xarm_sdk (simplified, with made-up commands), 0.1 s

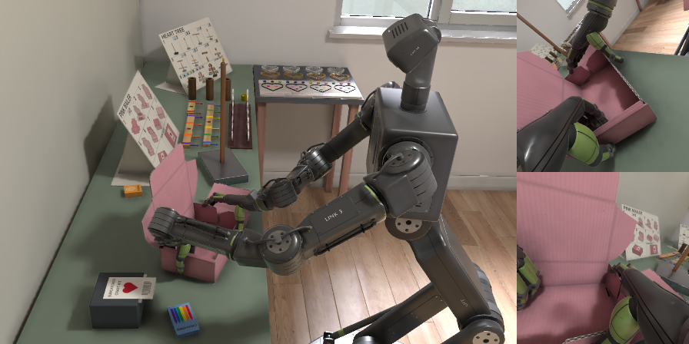R 497 4 833, 46 21 -86, 74 -63 23, 96, tips 16 -36 107, 21 129 107, 2 130 108, -12 131 105, -31 125 84. L 566 163 813, 7 -1 -100, 14 99 0, 32, tips 16 -24 124, 21 -71 126, 4 -71 125, -12 -71 121, -27 -73 109. Base. Camera 263 1307 1755, 9 -87 -49, -99 -12 4
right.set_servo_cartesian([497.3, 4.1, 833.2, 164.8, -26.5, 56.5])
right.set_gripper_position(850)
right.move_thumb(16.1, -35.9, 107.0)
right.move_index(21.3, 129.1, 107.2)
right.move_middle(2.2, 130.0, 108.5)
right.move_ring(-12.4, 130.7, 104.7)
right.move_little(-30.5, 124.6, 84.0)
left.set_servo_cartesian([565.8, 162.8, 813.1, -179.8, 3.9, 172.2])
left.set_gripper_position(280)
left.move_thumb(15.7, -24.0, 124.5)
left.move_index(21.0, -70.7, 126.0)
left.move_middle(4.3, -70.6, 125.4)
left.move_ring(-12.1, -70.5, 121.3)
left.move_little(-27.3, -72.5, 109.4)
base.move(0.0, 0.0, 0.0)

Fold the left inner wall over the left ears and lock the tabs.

right.set_servo_cartesian([496.2, 0.6, 833.9, 163.1, -22.3, 57.6])
right.move_thumb(17.4, -35.3, 107.5)
right.move_index(16.3, 135.0, 102.2)
right.move_middle(9.2, 128.0, 108.5)
right.move_ring(-12.3, 129.9, 104.5)
right.move_little(-30.4, 124.6, 83.8)
left.set_servo_cartesian([564.3, 161.7, 809.7, -179.8, 3.6, 172.0])
left.set_gripper_position(135)
left.move_thumb(18.8, -30.0, 123.5)
left.move_index(21.0, -69.7, 125.0)
left.move_middle(4.3, -69.6, 124.4)
left.move_ring(-12.0, -70.0, 121.5)
left.move_little(-27.3, -72.7, 109.4)
base.move(0.0, -0.1, 0.0)
